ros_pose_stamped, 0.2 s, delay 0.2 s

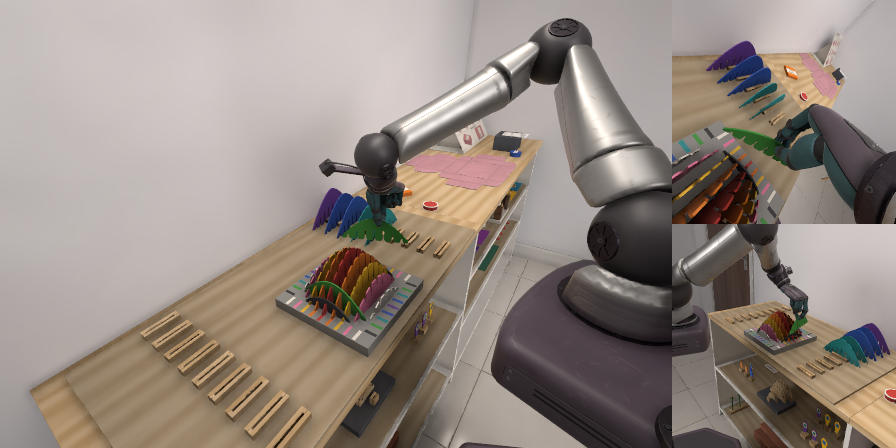R 513 11 155, 4 -8 -100, 60 -79 9, 0, tips 15 39 124, 23 52 125, 7 52 125, -10 43 56, -22 42 51. Base. Camera 14 503 524, 71 -52 -48, -61 -79 -5
pose: {position: {x: 0.5131, y: 0.0106, z: 0.1546}, orientation: {x: 0.947, y: 0.318, z: 0.007, w: 0.044}}
gripper: {position: 0.0000}
thumb: {thumb_x: 0.0151, thumb_y: 0.0394, thumb_z: 0.1236}
index: {index_x: 0.0232, index_y: 0.0524, index_z: 0.1254}
middle: {middle_x: 0.0070, middle_y: 0.0524, middle_z: 0.1251}
ring: {ring_x: -0.0100, ring_y: 0.0432, ring_z: 0.0556}
little: {little_x: -0.0221, little_y: 0.0423, little_z: 0.0507}
base: {forward: 0.0000, left: 0.0000, turn_left: 0.000}

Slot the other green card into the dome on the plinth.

pose: {position: {x: 0.4890, y: 0.0581, z: 0.1634}, orientation: {x: 0.985, y: 0.167, z: -0.001, w: 0.049}}
thumb: {thumb_x: 0.0168, thumb_y: 0.0541, thumb_z: 0.1179}
index: {index_x: 0.0213, index_y: 0.0433, index_z: 0.1216}
middle: {middle_x: 0.0054, middle_y: 0.0447, middle_z: 0.1213}
ring: {ring_x: -0.0102, ring_y: 0.0435, ring_z: 0.0555}
little: {little_x: -0.0217, little_y: 0.0423, little_z: 0.0506}
base: {forward: 0.0000, left: -0.0001, turn_left: 0.000}
